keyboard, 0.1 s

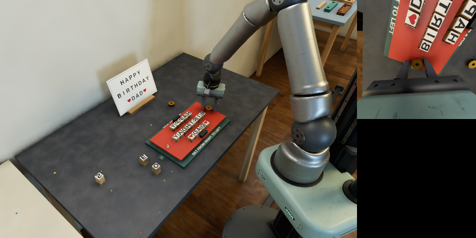R 134 751 893, 0 100 -1, -98 1 22, 38. Base. Camera 786, 0 68 74, 100 0 0

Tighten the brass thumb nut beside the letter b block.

> q10
